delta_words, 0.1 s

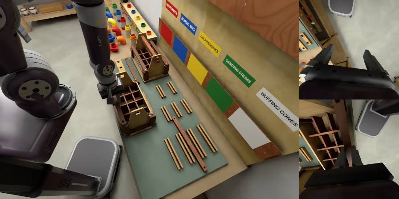R -156 544 354, 0 100 0, -92 0 -39, 19. L -613 379 595, 0 100 0, -99 0 13, 94. Base. Camera 679, 0 83 55, 100 0 0

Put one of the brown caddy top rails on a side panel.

R down 7 close 9 L right 0 B500500500
